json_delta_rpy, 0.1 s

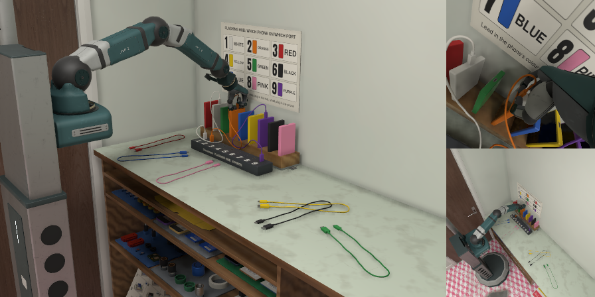R 814 164 158, 5 15 -99, 100 1 5, 3, tips 19 34 104, 21 58 106, 7 45 63. Base. Camera -549 -1573 732, 56 76 -32, 80 -60 -1

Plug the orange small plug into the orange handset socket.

{"arm": {"grip": 0.04}}
